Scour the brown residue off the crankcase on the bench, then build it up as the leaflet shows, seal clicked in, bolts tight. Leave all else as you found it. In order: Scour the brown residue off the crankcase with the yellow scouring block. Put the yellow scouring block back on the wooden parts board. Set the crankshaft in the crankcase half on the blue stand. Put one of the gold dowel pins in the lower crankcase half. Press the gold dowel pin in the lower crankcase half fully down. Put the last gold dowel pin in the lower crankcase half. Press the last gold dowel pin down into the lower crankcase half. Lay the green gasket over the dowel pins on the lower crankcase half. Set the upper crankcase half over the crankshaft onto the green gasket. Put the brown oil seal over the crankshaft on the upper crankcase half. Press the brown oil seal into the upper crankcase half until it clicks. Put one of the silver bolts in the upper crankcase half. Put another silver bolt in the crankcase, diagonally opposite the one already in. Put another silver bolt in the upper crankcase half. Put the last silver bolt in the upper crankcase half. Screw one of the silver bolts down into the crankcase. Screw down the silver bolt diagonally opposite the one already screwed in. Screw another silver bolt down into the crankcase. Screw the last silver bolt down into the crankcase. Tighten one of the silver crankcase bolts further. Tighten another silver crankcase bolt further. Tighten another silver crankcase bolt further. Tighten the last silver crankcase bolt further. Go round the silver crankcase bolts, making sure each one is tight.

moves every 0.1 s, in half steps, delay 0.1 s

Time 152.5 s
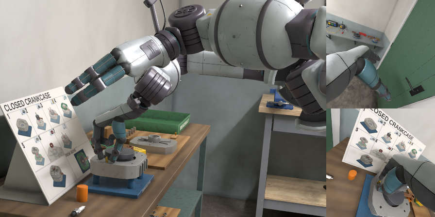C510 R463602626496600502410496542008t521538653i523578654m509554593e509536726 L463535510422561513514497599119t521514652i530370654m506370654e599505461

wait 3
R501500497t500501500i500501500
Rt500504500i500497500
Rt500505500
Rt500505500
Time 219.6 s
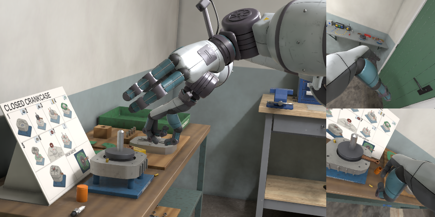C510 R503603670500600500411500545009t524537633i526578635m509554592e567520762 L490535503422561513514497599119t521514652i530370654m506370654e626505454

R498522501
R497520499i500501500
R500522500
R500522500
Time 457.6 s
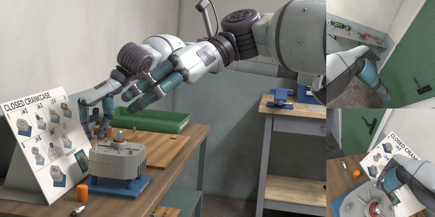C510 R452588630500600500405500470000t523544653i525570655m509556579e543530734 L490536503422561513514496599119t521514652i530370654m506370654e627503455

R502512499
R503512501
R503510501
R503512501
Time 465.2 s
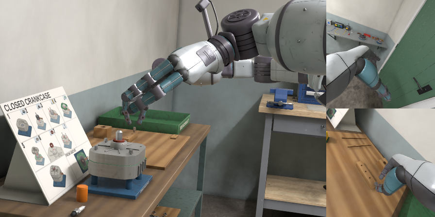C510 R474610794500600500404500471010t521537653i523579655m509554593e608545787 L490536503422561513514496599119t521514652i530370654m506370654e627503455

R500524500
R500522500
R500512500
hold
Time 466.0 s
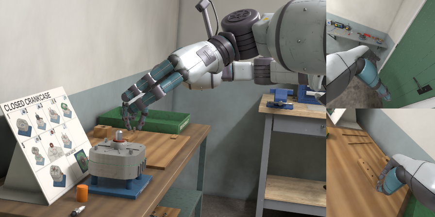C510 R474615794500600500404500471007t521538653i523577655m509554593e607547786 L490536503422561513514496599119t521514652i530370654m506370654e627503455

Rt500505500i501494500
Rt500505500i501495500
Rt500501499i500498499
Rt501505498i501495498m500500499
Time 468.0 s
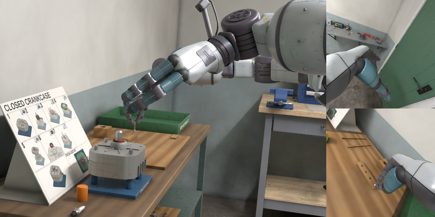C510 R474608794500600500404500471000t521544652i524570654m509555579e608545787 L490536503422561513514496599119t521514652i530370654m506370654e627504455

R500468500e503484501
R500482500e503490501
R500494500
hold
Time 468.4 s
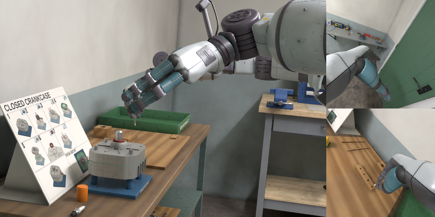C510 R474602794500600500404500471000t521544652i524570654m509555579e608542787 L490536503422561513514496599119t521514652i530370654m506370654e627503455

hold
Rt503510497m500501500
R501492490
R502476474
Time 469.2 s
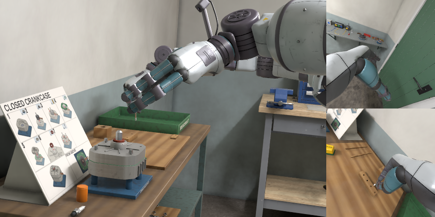C510 R475593784500600500404500471000t522545652i524570654m509556579e610539788 L490536503422561513514496599119t521514652i530370654m506370654e627504455

R509424413e508466502
R508424407e500470500
R509438401e492480498
R506440396e494476497
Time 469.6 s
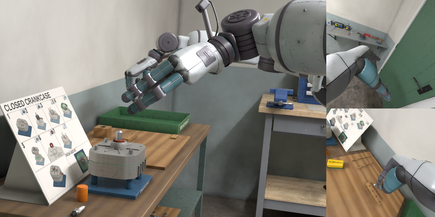C510 R476580768500600501404500471000t522545652i524570654m509556579e612534788 L490536503422561513514496599119t521514652i530370654m506370654e626504455

R509458392
R510468387
R509482385
R508490383e477488492
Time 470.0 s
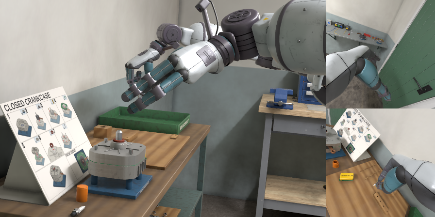C510 R478570743500600501404500471000t522545652i524570654m509556579e610530787 L490536503422561513514497599119t521514652i530370654m506370654e626503455

R510496382e468486488
R512498381e468490488
R510500382e462492485
R510500382e454488480
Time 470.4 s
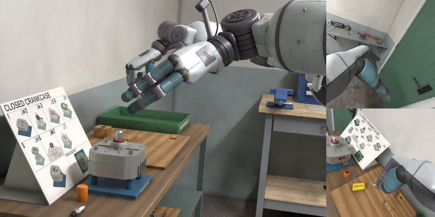C510 R480569719500600501404500471000t522545652i524570654m509556579e603528785 L490536503422561513514497599119t521514652i530370654m506370654e626504455

R510502382e448492476
R510502382e443492472
R510504382e442490470
R509500381498498501500e439484465
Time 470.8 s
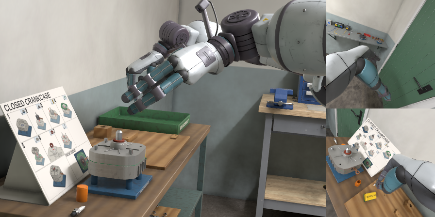C510 R482569696500600500404500471000t522545652i524570654m509556579e593526781 L490536503422561513514497599119t521514652i530370654m506370654e626504455

R512508381
R510508382
R509510385
R509512389e432490448
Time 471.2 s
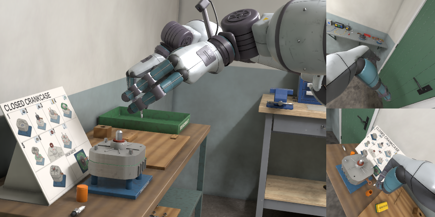C510 R484570671500600500405500470000t522545652i524570654m509556579e580524773 L490536503422561513514497599119t521514652i530370654m506370654e626503455

R507514402
R506516421t500508498i501493498
R506530444t500509497i501492497
R504542470t500505499i501495499m500500499
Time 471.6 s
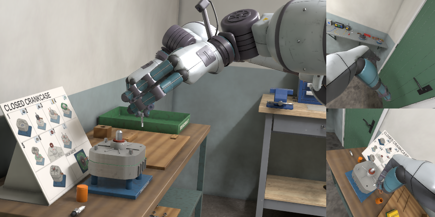C510 R485574653500600500405500470000t522545652i524570654m509556579e567523763 L490536503422561513514496599119t521514652i530370654m506370654e626503455

R501548490t500503499i500497499m500500501
R499544498i500500501e498516501
R500532500t500502500i500498500e499506498
Rt499498502i499502502m499498514e500504500
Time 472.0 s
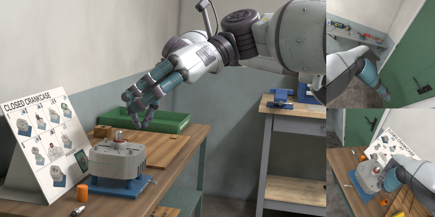C510 R485583650500600500405500470000t522548652i525567654m509556580e565527761 L490536503422561513514497599119t521514652i530370654m506370654e626503455

Rt499500501i500499501
Rt499502501i500498501
Rt500504500m500501503
R500502500t500504500 L500502500
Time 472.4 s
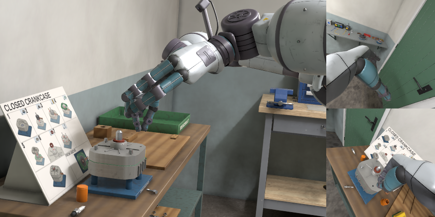C510 R485583650500600500405500470000t521548653i525567656m508554593e565528761 L490536503422561513514496599119t521514652i530370654m506370654e627503455

R500500500t501504499i501494499m500500499 L500500500
R500486500m500500497e500530500 L500486500e502490499
R500464500501500502500m500499496e503546496 L502468499501500502500e501478497
R500448500i500497499m500500496e504542491 L503450501e502466495
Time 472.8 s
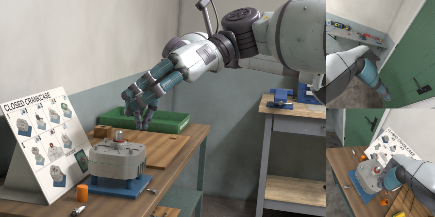C510 R485582650500600500405500470000t521548654i525564655m508554591e565529761 L490534503422560514514496599119t521514652i530370654m506370654e627503455

R500436500i500498499m500500498e506524485 L504438500e499462494
R500440500501500502500t500503499i500499500e507514484 L504438500500500500500e496464493
R500442500t500503499i500501500m500500502e509500483 L502440499e498466492
R500452500t500503499e512492484 L500454500e493468492
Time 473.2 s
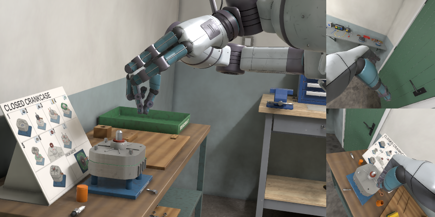C510 R485568650498600500405498470000t521547654i525564655m508554589e566535758 L490521503421559514514496599119t521514652i530370654m506370654e627496453

R500456500m500500502e514488483 L500456500e493470492
R500458500m500500502e515488482 L500458500e492472490
R502464499e518492479 L500462500e491476491
R501470497e521500477 L498468501e488478491
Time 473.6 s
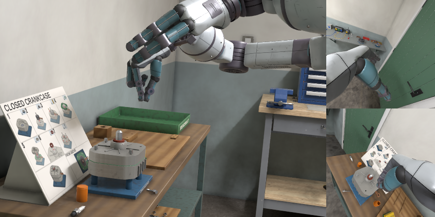C510 R485559650498600500405498470000t521547654i525563655m508554591e568533755 L491512503421559514514496599119t521514652i530370654m506370654e626490452

R500486500499500498500e527506474 L497482502e483484491
R498506501498500497500e520526475 L494500501498500497500e483492494
R498514501t500503499e509530483 L494510501e487498498
R500516500
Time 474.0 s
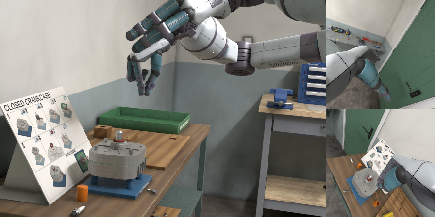C510 R486557650500600499405500470000t521547654i525563655m508554592e573534750 L490509503422561513514497599119t521514652i530370654m506370654e623486450

hold
hold
Rm500500499
hold
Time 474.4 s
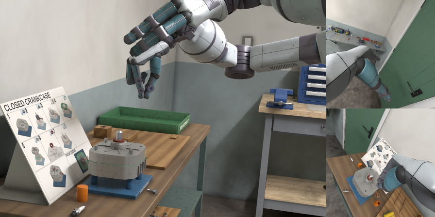C510 R485558650500600499405500470000t521547654i525563655m508554592e573537749 L489510503422561513514497599119t521514652i530370654m506370654e622486450

hold
Ri500502501
hold
Rt500503499
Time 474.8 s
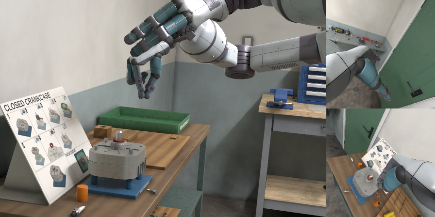C510 R485558650500600500405500470000t521547653i525564655m508554591e573537749 L489510503422561513514497599119t521514652i530370654m506370654e622486450

Rt500504499i501500500m500500499
Rt500504498i501499499m500500497
Lm500501500
Rt500502499i500501500 Li497500500m500518500
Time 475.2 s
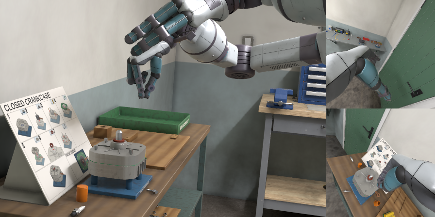C510 R486558650500600500405500470000t521547653i526563655m508554589e573537749 L490510503422561513514497599119t521514652i530370654m506370654e622486450

Rt500504499i500501500 Li494500500m500550485
Rm500500499 Li493500499m502567457
Li494500499m503554442
Rt500504499i500502500 Lm503526455
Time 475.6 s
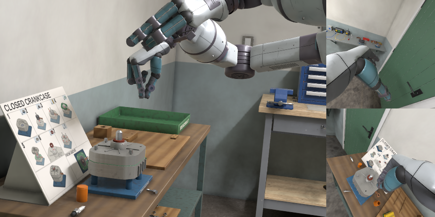C510 R485558650500600500405500470000t521547653i527562654m508554588e573537749 L490510503422561513514497599092t521514652i524371653m506432627e622486450

Li499500500
Lm500501494
Lm500500498
Ri500503500
hold
Rt500503498
R499500503t500503499 L499502503t500498501i500508502
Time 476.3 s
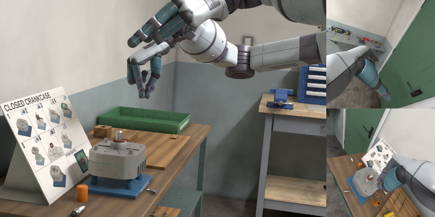C510 R486558650500600500405500470000t521547653i527562655m508554587e573537749 L490510503422561513514497599085t521514652i522371653m509445593e622486450

R498502517500492500500t500499499i499507501m500500501 L497516515500502500500t500495501i500512502
R496506534500484500500t500492500i498518503m500500504 L494534531501506502500t500492501i500514501
R496508550500480500500t500488500i499520502m500500505 L492552548501508502500t500490501i500511500
R495508558500478500500i497519501 L490564560501510502500t500488501i500510500
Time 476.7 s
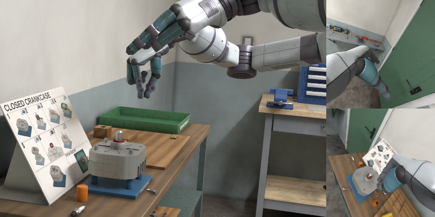C510 R485559654500600500407500463000t521543652i526569656m508554590e575537752 L489514507422560515517496599073t522509653i522385655m509445593e620487450

R494508558500476500500t500495500 L489576570501510502500i500510500
R493510557500476500500i498502498 L486582574499512503500i500511500
R494510556500476500500m500500501 L487586576499512503500t500498498i500511500
R494510556500476500500t500501500i500498499 L487586576501512502500t500495499i500511500
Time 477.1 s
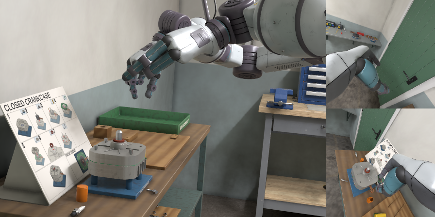C510 R484560666500600500414500448013t521535653i523582656m508554592e582537758 L487530522422559521524497597056t522498654i522397655m509445593e610495451

R494510556499476498500 L488586578501512502500t499492499i500511500
R494510556499476498500 L489584579501514502500t500490500i501511500
R494508556500476500500 L494586579501514502500t500490500i501511500
R494508556500476500500e518494515 L495584578501514502500t500489500i500505500
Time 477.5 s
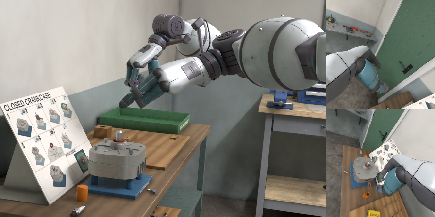C510 R483562677500600500425500434011t521536653i524581655m508554593e587538762 L484547538424558528533497594040t521488653i522411655m509446593e598509454

R495510558500476500500t500501501 L501582580501514502500t500489500i500505500
R495510558500476500500 L505578582501514502500t500489500i500504500
R496510555500476500500 L510578584499514503500t500489500
R496510555500476500500 L514578584500514504500t500489500e464574534
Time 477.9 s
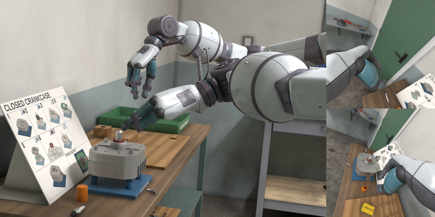C510 R482564689500600500437500422011t521537653i524581655m508554593e591537765 L485564554426557536542497591023t521475653i523418655m509446593e588525459

R494510556502476499500 L520576585502514503500t500497499i501505499
R495510558502476499500 L523572586502516503500t501485496i503517495m500500497
R494510556502476499500 L529572585501516502500t500499500i500499500m499500500
R494510556500476500500 L533570584501516502500t500499501m500500501e480572538
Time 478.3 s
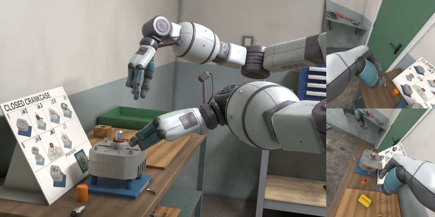C510 R481566700500600500451500413010t521537654i524581655m508554593e592537765 L489579572429556543551498586006t522463651i525429652m509445591e581541466

R494508556500476500500 L536566585501516502500t500496500i500501500m500501500e482570542
R495510553502478499500 L539566586501516502500t502481495i503519494m500500496e485570543
R497506543502482499500 L539562586502516503500t500498500i499500500m499500500e491570546
R499506530502486499500 L539564583502516503500t499507502i498489503m500500502e491566546
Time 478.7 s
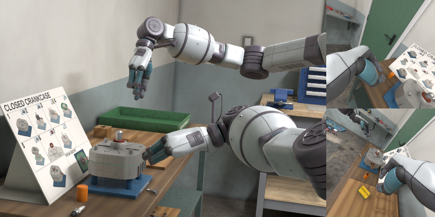C510 R480568711499600500466500406010t521537654i524581655m508554593e591538765 L496593590433555551560499580000t523454650i526434651m508446590e578556475

R498502517500492500500 L535560579501516502500e494558542
L530556570501516502500e498550538
L518548561499512503500e497544536
L513552552501508502500e495544537
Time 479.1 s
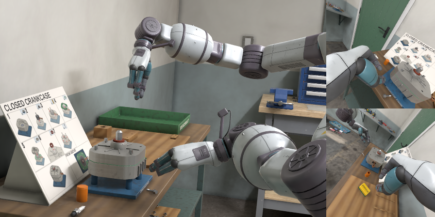C510 R480568715499600500471500404010t521537654i524581655m508554593e590537764 L503605606438553558568500573012t521465653i523419655m509446593e576568483

L503548551501506502500e492540539
L499548548500506500500
R500498500 L495536537500504500500
L498532526500504500500
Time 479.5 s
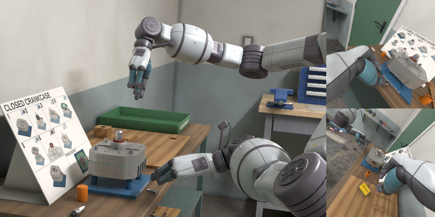C510 R480568715499600500471500404010t521537654i524581655m508554593e590537764 L504614616440553560571500570012t521465653i523419655m509446593e575577491

L499516514
hold
hold
hold
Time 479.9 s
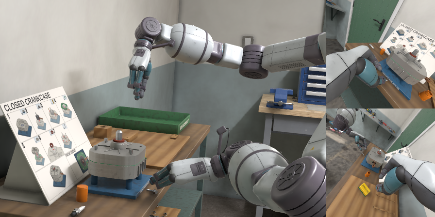C510 R480568714500600500471500404010t521537654i524581655m508554593e590537764 L503617619441553561572500569012t521465653i523419655m509446593e575580494

hold
L497508504
L495514507e509516511
L493518513e515524515
L493518513e517526514
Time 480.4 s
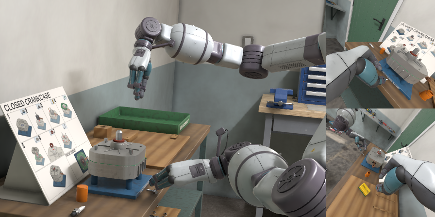C510 R480569714500600500471500404010t521537654i524581655m508554593e590537764 L503619620441553561572500569012t521465653i523419655m509446593e575581495

L493516508500500500500
L497518506
L494512506
L496512505
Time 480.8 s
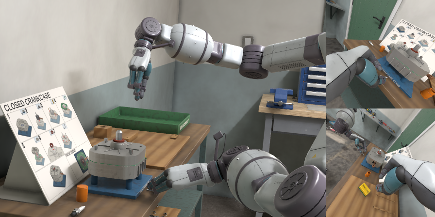C510 R480569714500600500471500404010t521537654i524581655m508554593e590537764 L502622621441553561572500569012t521465653i523419655m509446593e578585498

L497512504
L499512503
hold
hold
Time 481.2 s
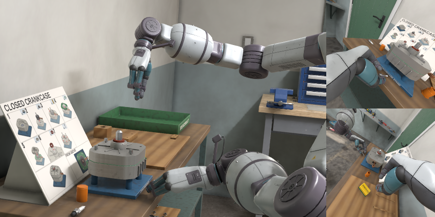C510 R480569714500600500471500404010t521537654i524581655m508554593e590537764 L501625622441553561572500569012t521465653i523419655m509446593e578586499

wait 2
L498502501
L498506501
L500508500
L500508500e514512501
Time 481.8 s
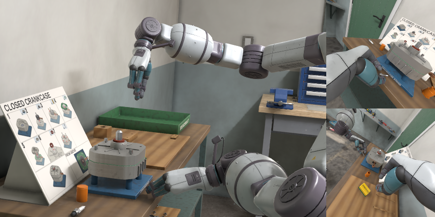C510 R480569714500600500471500404010t521537654i524581655m508554593e590537764 L501626622441553561572500569012t521465653i523419655m509446593e578586499

L500506500501500497500e520516503
L500508500e520518503
L500498500500500500500e497498499
hold
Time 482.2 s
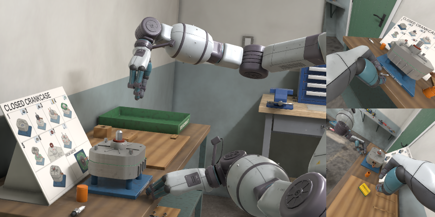C510 R480568714499600500471500404010t521537654i524581655m508554593e590537764 L501627622442553561572499569012t523465653i523419655m509446593e581589499

Lt498501500
hold
hold
hold
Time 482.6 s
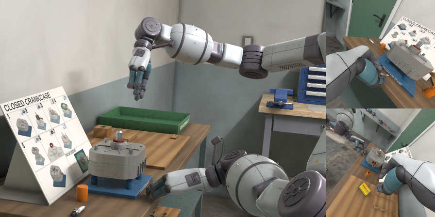C510 R480569714500600500471500404010t521537654i524581655m508554593e590537764 L501626622442553561572499569012t522465653i523419655m509446593e580588499

L500496500501500502500t499498500i500502500
L500494500502498503500t500496499i501504499m500500499
L503494501507496508500t501489497i502511497m500500497e516512505
L503498501510494510500t502483495i503518495m500501496e532526508
L504504500516492516500t500502500i500499500m500500501e551540513
